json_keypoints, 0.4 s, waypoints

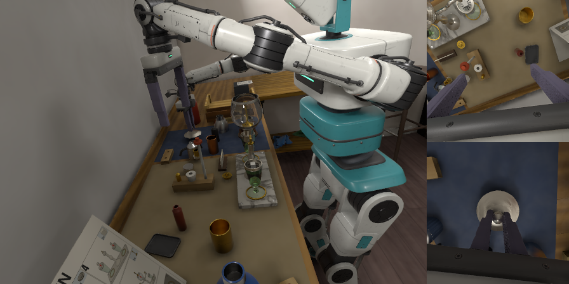R 573 -459 890, 0 0 -100, -43 -90 0, 20. L 563 76 1189, 0 1 -100, 41 91 1, 128. Base. Camera 477 752 1430, 0 -88 -47, -98 9 -16
{"right": {"points": [572.1, -459.0, 1010.4, 581.2, -441.2, 890.4, 563.9, -477.5, 890.5]}, "left": {"points": [563.6, 74.5, 1308.6, 593.4, 143.8, 1189.5, 533.4, 8.5, 1187.8]}, "base": [0.0, 0.0, 0.000]}

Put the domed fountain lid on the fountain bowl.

{"right": {"points": [571.6, -459.1, 1154.5, 578.1, -451.6, 1034.5, 564.8, -466.6, 1034.5]}, "left": {"points": [563.1, 74.9, 1308.8, 593.0, 144.1, 1189.7, 533.0, 8.9, 1187.9]}}
